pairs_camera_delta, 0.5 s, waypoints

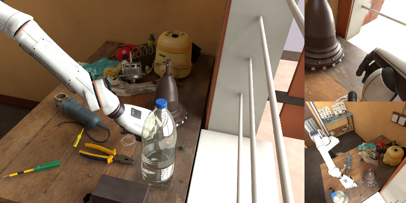R -43 126 1080, -2 61 79, 100 4 -1, 29, tips 24 32 155, 24 101 156, 9 62 105, -14 57 93, -30 56 84. Base. Camera 1511, 3 -83 -56

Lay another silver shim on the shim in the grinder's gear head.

position x=+3 y=+20 z=+29 rotation rx=-0.3 ry=-2.4 rz=-1.8 grip=+1 thumb thumb_x=+0 thumb_y=+0 thumb_z=+0 index index_x=+0 index_y=+0 index_z=+0 middle middle_x=+0 middle_y=+0 middle_z=+0 ring ring_x=+0 ring_y=+0 ring_z=+0 little little_x=+0 little_y=+1 little_z=-1 | base forward=+0 left=+0 turn_left=+0.0
